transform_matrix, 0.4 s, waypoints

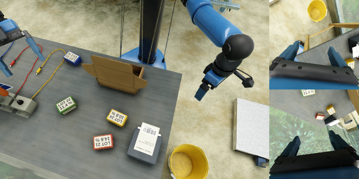R 711 -96 1133, 31 59 -74, -88 47 0, 94. L 427 474 966, 12 4 -99, 90 -42 9, 94. Base. Camera 810 343 1537, -39 -21 -90, -46 89 0
right matrix: -0.349 -0.883 0.313 0.711 -0.655 0.469 0.592 -0.096 -0.670 0.002 -0.742 1.133; gripper: 0.094
left matrix: 0.416 0.902 0.116 0.427 0.905 -0.423 0.045 0.474 0.089 0.086 -0.992 0.966; gripper: 0.094
base: 0.000 0.000 0.000

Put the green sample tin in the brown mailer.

right matrix: -0.349 -0.883 0.313 0.710 -0.656 0.469 0.592 -0.096 -0.670 0.001 -0.743 1.032
left matrix: 0.416 0.902 0.117 0.427 0.905 -0.423 0.044 0.474 0.089 0.088 -0.992 0.865
base: -0.001 0.000 0.000
